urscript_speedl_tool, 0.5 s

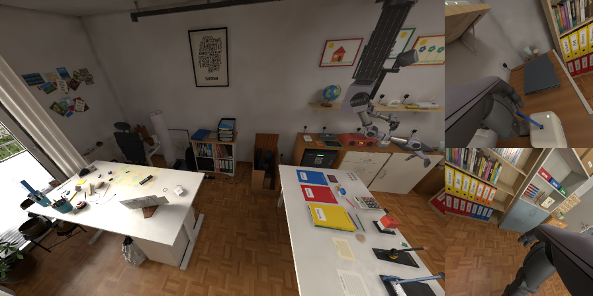R 1767 1001 1072, 0 100 0, 70 0 -71, 96, tips 15 -12 123, 26 105 124, 5 106 125, -16 106 122, -40 102 103. L 2147 1019 1720, 0 100 0, -98 0 -22, 24, tips 15 -27 124, 22 -66 125, 5 -66 126, -11 -40 66, -27 -38 60. Base. Camera 1220, -3 57 82, 100 6 0

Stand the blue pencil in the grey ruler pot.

speedl(in_tool([0.000, 0.000, 0.000, 0.00, 0.00, 0.00]), a=5) # right
rq_move(0) # right
set_thumb([0.000, 0.000, 0.000]) # right
set_index([0.000, 0.000, 0.000]) # right
set_middle([0.000, 0.000, 0.000]) # right
set_ring([0.000, 0.000, 0.000]) # right
set_little([0.000, 0.000, 0.000]) # right
speedl(in_tool([-0.001, -0.001, 0.007, 0.00, 0.00, -0.02]), a=5) # left
rq_move(192) # left
set_thumb([0.000, -0.002, 0.000]) # left
set_index([0.000, 0.000, 0.000]) # left
set_middle([0.000, 0.002, 0.000]) # left
set_ring([0.000, 0.000, 0.000]) # left
set_little([0.000, 0.000, 0.000]) # left
set_base([0.000, 0.000, 0.000])
